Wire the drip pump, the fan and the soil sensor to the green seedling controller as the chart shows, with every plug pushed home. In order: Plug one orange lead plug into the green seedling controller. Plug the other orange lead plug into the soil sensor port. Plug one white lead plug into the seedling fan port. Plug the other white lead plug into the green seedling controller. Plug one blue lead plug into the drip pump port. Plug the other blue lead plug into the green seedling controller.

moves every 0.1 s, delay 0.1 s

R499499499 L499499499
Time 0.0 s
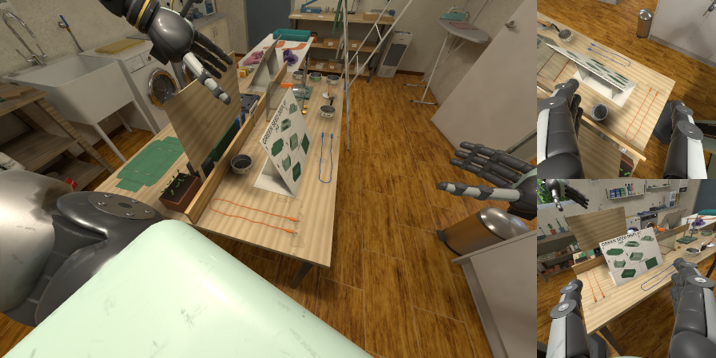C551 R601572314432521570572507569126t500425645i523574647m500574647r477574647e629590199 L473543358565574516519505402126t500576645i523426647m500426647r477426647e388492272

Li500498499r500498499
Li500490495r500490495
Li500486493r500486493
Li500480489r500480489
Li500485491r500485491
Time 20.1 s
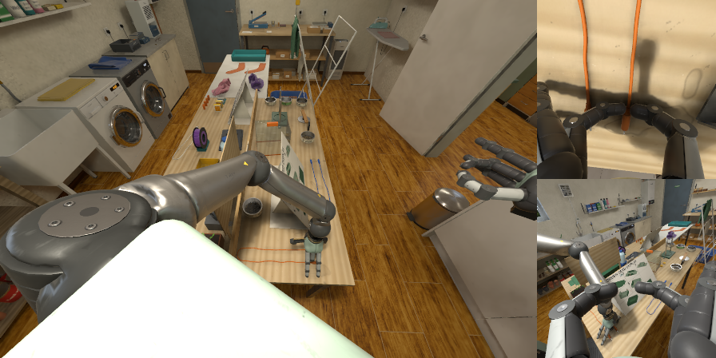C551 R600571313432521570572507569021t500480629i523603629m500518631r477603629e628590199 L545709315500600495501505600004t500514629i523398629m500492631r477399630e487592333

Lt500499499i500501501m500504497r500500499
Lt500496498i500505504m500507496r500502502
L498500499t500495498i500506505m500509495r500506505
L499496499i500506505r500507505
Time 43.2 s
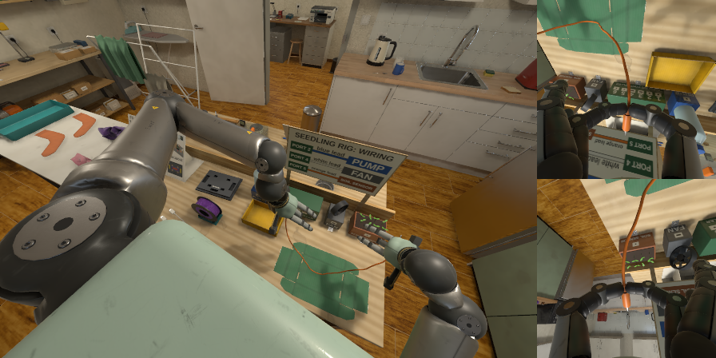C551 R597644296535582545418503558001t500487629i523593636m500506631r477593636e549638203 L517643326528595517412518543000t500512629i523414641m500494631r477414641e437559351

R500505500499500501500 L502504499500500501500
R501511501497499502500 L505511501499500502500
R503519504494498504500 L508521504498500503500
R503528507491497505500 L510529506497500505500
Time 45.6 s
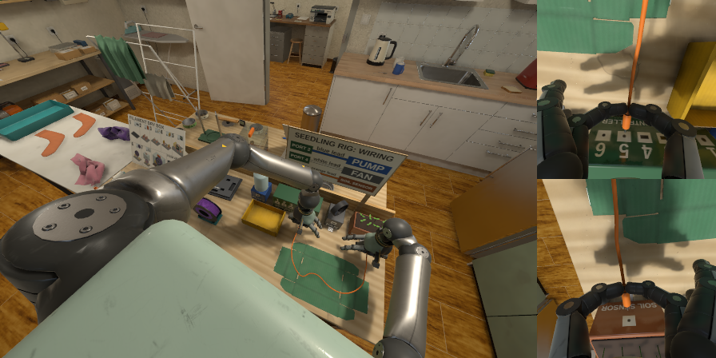C551 R601695307500600500408500540001t500487629i523593636m500506631r477593636e566632230 L537695341501600504409500540000t500512629i523413640m500494631r477412640e473585342

L502502504
L501501502
L500501502
L500500502
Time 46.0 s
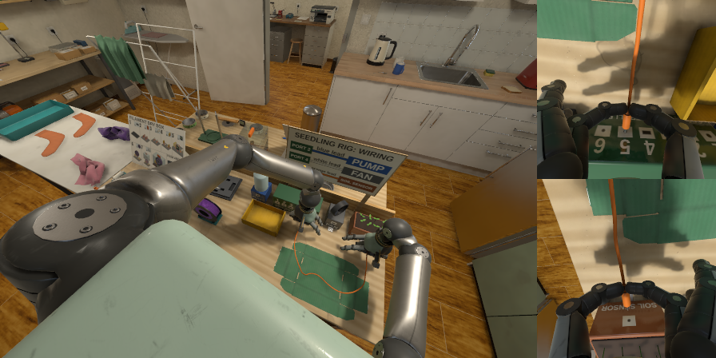C551 R601695307500600500408500540001t500487629i523593636m500506631r477593636e566632230 L539696344502600506408500540000t500512629i523413640m500494631r477412641e475585342

L500498502
hold
L500498500
hold
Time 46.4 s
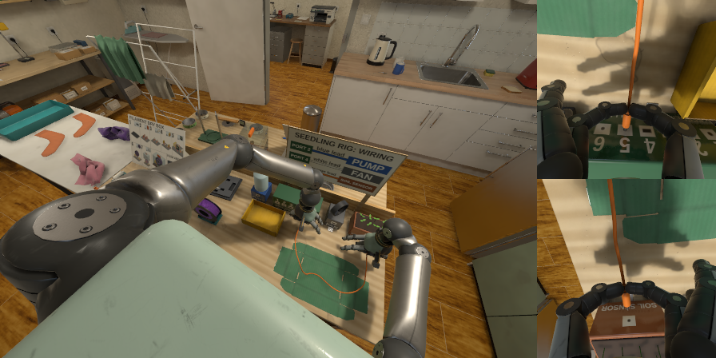C551 R601695307500600500408500540001t500487629i523593636m500506631r477593636e566632230 L539696345502600506408500540000t500512629i523413640m500494631r477412641e475585341

hold
hold
hold
L502499505i500500501r500500499
L504498510i500499500r500499499
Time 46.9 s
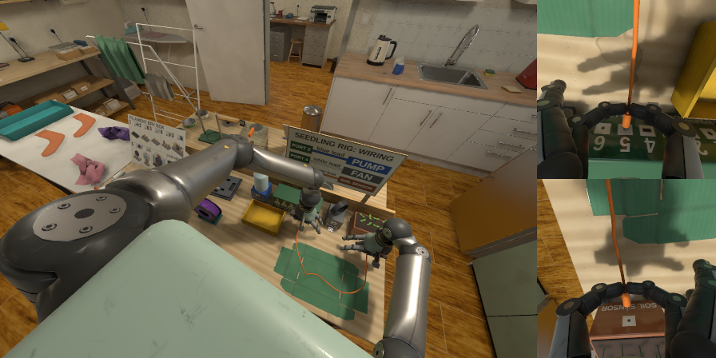C551 R601695307500600500408500540001t500487629i523593636m500506631r477593636e566632230 L539696345502600506408500540000t500512629i523413640m500494631r477412641e475585342

L506497513
L506496513i500499499m500507496r500498499e510495499
L506495513t500495498
L506494512m500509495
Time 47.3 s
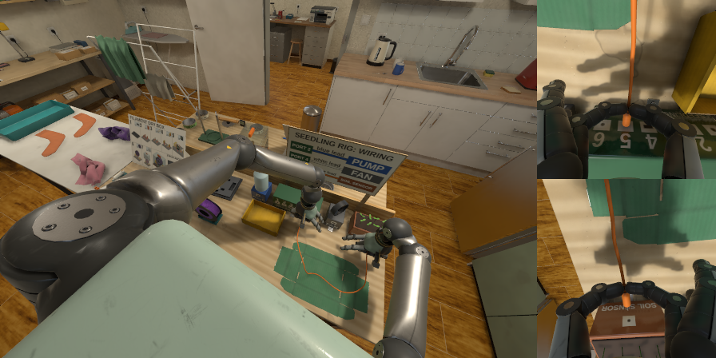C551 R601695308500600500408500540001t500487629i523593636m500506631r477593636e566632231 L541696348501600505408499540000t500512629i523412640m500494631r477411640e478584342

Lt500494497m500509494
L505495512t500493496m500510493
Lm500511493
Lt500492495m500512492
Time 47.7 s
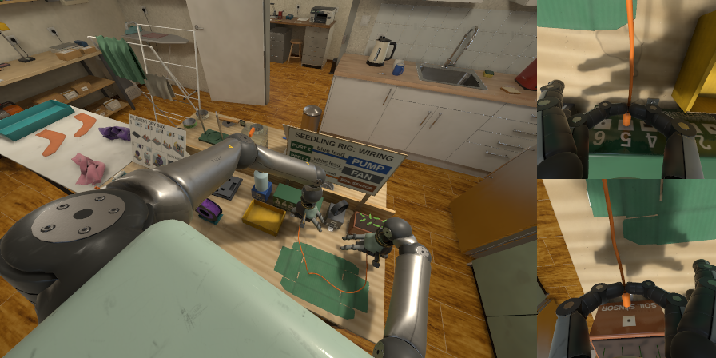C551 R601695308500600500408500540001t500487629i523593636m500506631r477593636e567632231 L541696349501600504408499540000t500512630i523411639m500494632r477411639e478584342

Li500501501m500513491r500501501
L505498512
L505500512t500491494i500502501m500514490r500503501
L505500511t500490494i500503501m500515489r500501501
Li500503501m500516489r500502501
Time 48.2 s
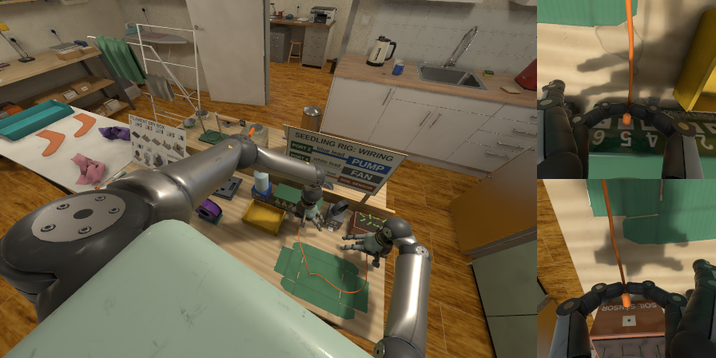C551 R601695308500600500408500540001t500487629i523593636m500506631r477593636e566632231 L541696349501600505408499540000t500512629i523412640m500494632r477412640e479584342

L503495508t500489494i500502501r500503501
L503493508i500502502m500517488r500502501
L503492508t500488493i500503502m500518487r500503501
L503491508t500488492m500520486r500503502
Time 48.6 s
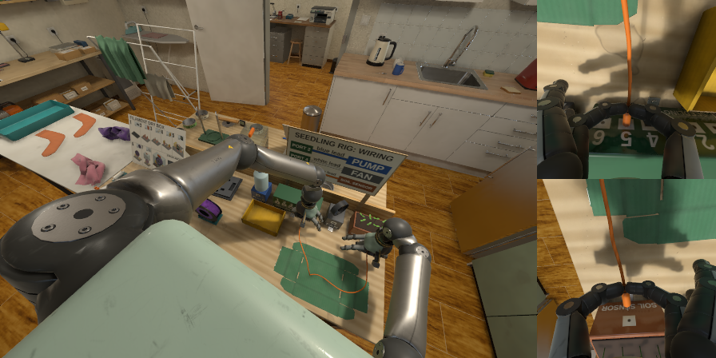C551 R601695308500600500408500540001t500487629i523593636m500506631r477593636e566632231 L541696349501600505408499540000t500512630i523415641m500494632r477415642e478584342

Lt500487491i500503501m500521485r500504502
Lt500486490i500503501m500522483r500503502
L503495508
L503497508t500485489i500503501m500523482r500503501
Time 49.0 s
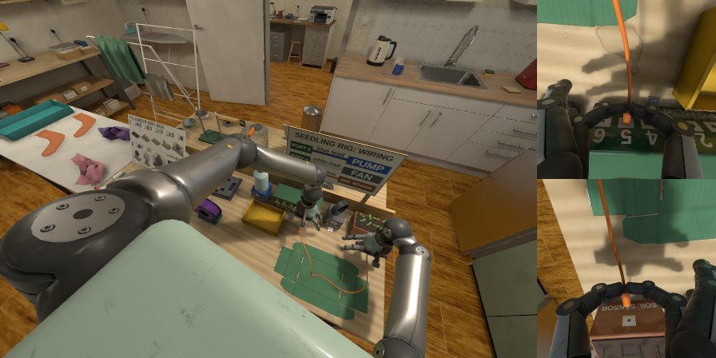C551 R601695308500600500408500540001t500487629i523593636m500506631r477593636e566632230 L541696349501600504408499540000t500512631i523419643m500494633r477418643e478584342

hold
L503497508
hold
hold
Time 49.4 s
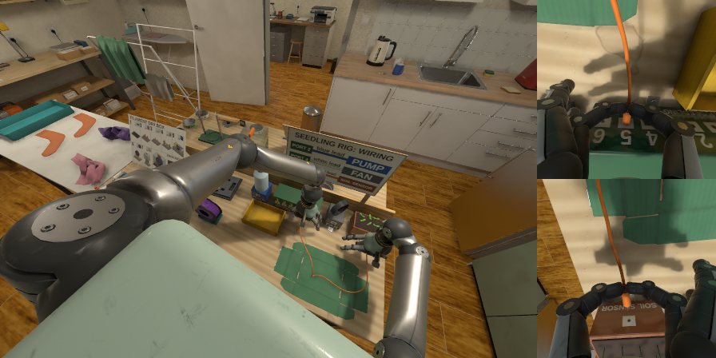C551 R601695308500600500408500540001t500487629i523593636m500506631r477593636e566632231 L541696349501600505408499540000t500511630i523422644m500494633r477422645e478584342

hold
hold
hold
hold
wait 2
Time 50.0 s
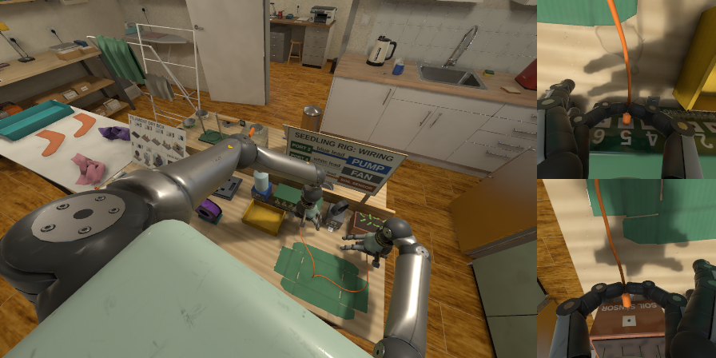C551 R601695308500600500408500540001t500487629i523593636m500506631r477593636e566632231 L541696349501600505408499540000t500511630i523422644m500494633r477422645e478584342

hold
hold
hold
hold
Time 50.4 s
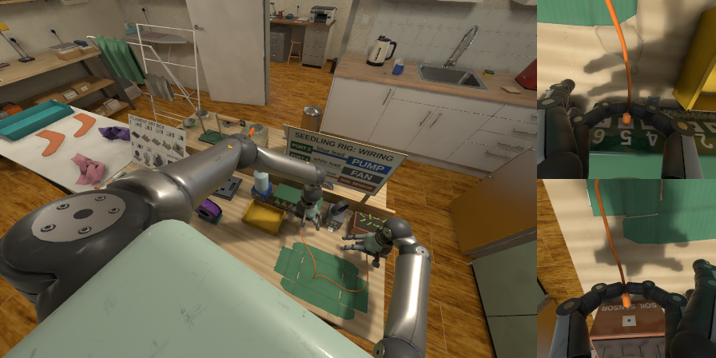C551 R601695308500600500408500540001t500487629i523593636m500506631r477593636e566632231 L541696349501600505408499540000t500511630i523422644m500494633r477422645e478584342

hold
L502497505
L501499503
L500500501
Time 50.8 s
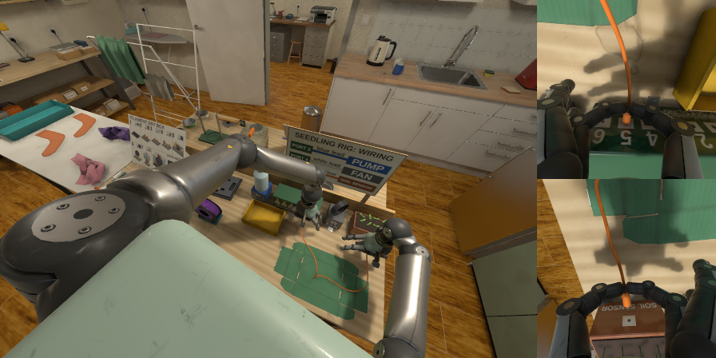C551 R601695308500600500408500540001t500487629i523593636m500506631r477593636e566632231 L541696349502600505408499540000t500511630i523422644m500494633r477422645e478584342

L499500499
L499499498
hold
Lt500488492i500501501m500518487r500502501
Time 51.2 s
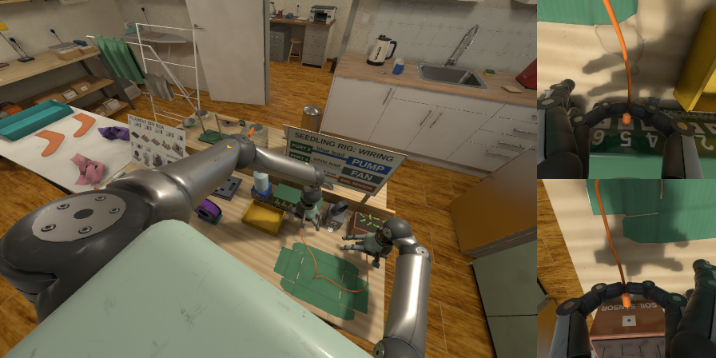C551 R601695307500600500408500540001t500487629i523593636m500506631r477593636e566632230 L540696348502600506408500540000t500511630i523422644m500495633r477422645e477584341

Lt500492495i500502501m500513492
Li500501501
hold
L499499498
L498499497
Lt500491494m500514490r500499500
Lt500490493m500516489
Lt500489492m500517487
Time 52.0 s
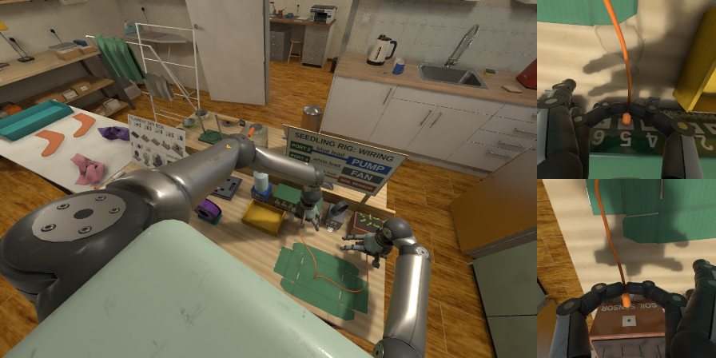C551 R600695307500600500408500540001t500487629i523593636m500506631r477593636e565632229 L540696348502600506408500540000t500511630i523423645m500495633r477422645e476584341

Lt500487492m500519486
L499499498t500486490m500522483
L499499499t500485490m500522482
Lt500487491i500497499m500520484r500498499
L500499500t500495495i500488494m500508491r500488494
Lt500504499i500483490m500494497r500482489
Lt500507500i500479485m500489498r500484490
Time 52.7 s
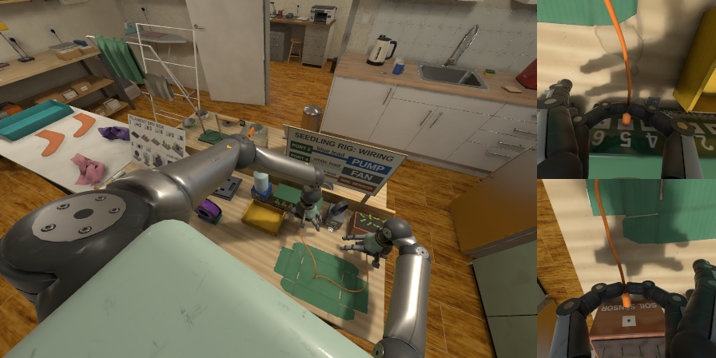C551 R600695307500600500408500540001t500487629i523593636m500506631r477593636e565632230 L541696348502600505408500540000t500511630i523416642m500494632r477415642e477584341

Lt500508500m500489499r500489492
Li500491493r500491493
L499499499t500502499m500497500
hold
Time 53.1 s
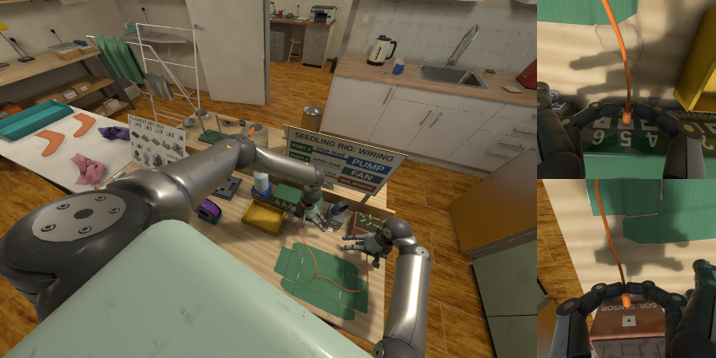C551 R600695307500600500408500540001t500487629i523593636m500506631r477593636e565632230 L541696348502600506408500540018t500518629i523397629m500483630r477401632e477584341

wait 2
Lr500499499
L499498499
L499497498t500502500m500499500
L499494498r500498498
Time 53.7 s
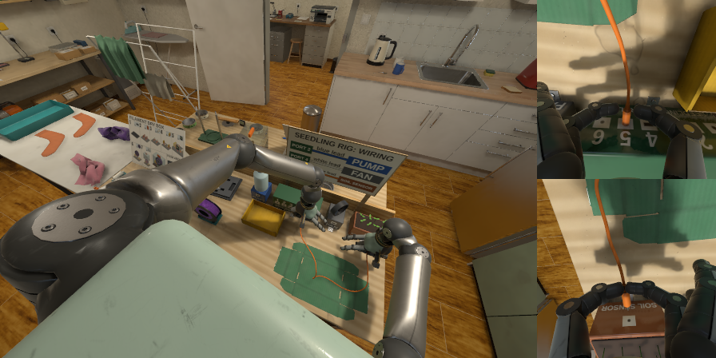C551 R601695307500600500408500540001t500487629i523593636m500506631r477593636e565632230 L540696348502600506408500540018t500518628i523397629m500483630r477399630e477584341

L498489497r500498498
L496484495501500498500
L492478494502499495500
L487470493503497492500
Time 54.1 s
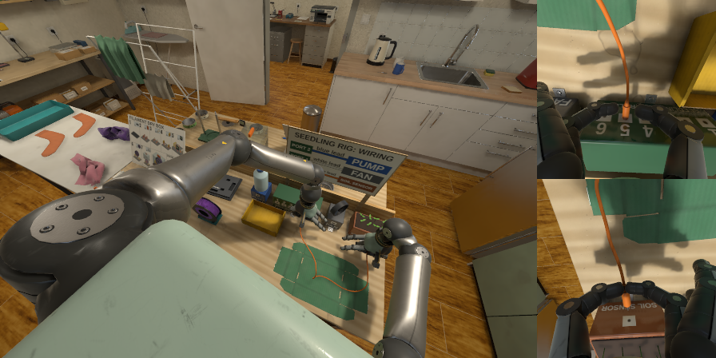C551 R600695307500600500408500540001t500487629i523593636m500506631r477593636e565632230 L539691347504600507408501540020t500520628i523397629m500482630r477399631e474582343

L482465492504495488500e453484513
L477462491506493484500e440484510
L475460491507492481500e431486504
L474460490507492480500
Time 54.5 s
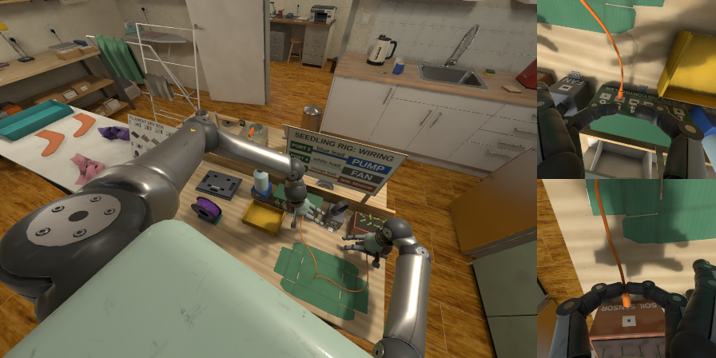C551 R600695307500600500408500540001t500487629i523593636m500506631r477593636e565632230 L532675344523596516407517532020t500520628i523397629m500482630r477399631e453576348

L475462491507493481500
L479468492507494483500
L485476494505495487500
L490484496503496491500
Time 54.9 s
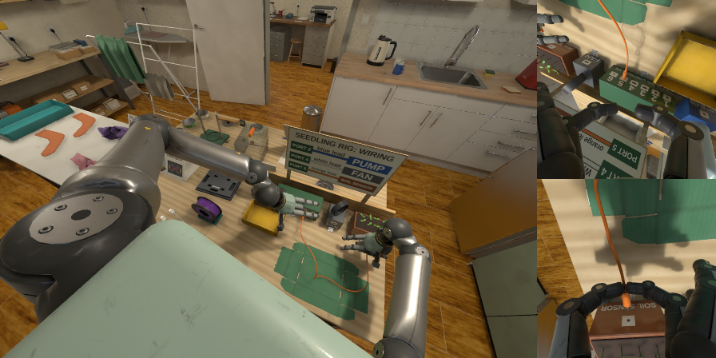C551 R601695307500600500408500540001t500487629i523593636m500506631r477593636e566632230 L523660341545585528411538526020t500520628i523397629m500482630r477399631e424572345

L495490498502498495500
hold
hold
hold
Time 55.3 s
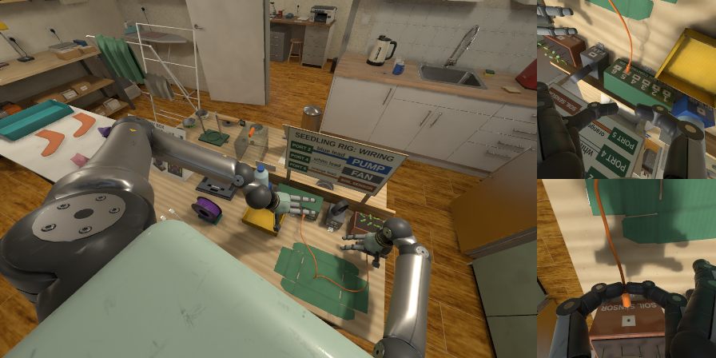C551 R601695307500600500408500540001t500487629i523593636m500506631r477593636e566632230 L521657341549581532413543524020t500520628i523397629m500482630r477399631e415571341

hold
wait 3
L501500499
hold
hold
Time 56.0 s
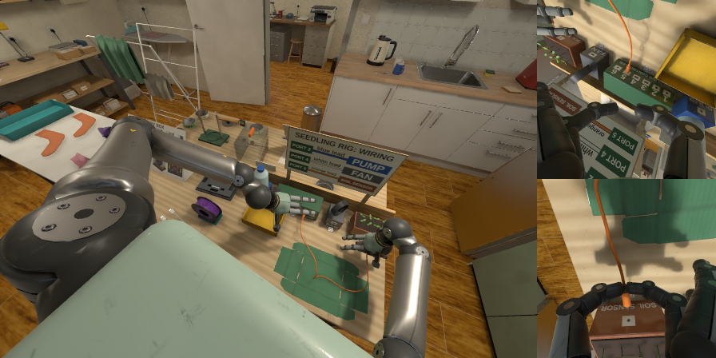C551 R601695307500600500408500540001t500487629i523593636m500506631r477593636e566632230 L521657341549581531413543524020t500520628i523397629m500482630r477399631e415571341

hold
R504501507501500499500
R508503515503500499500
R509503515503500499500
R507503512
